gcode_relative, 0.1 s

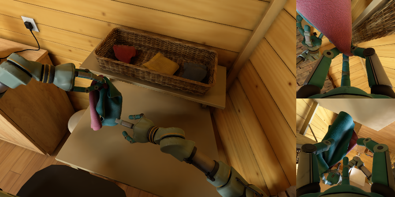R 443 -24 244, 29 81 -51, -94 34 0, 63, tips 0 -39 147, 34 20 147, -34 20 146. L 497 94 395, 50 -74 -45, 80 59 -7, 1, tips 0 13 146, 3 -2 146, -8 -4 150. Base. Camera 118 -174 874, 60 13 -79, 29 -95 7

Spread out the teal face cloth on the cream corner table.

T2 G91 G1 X-2.0 Y2.1 Z1.8 A0.0 B0.0 C-1.5 S52.0
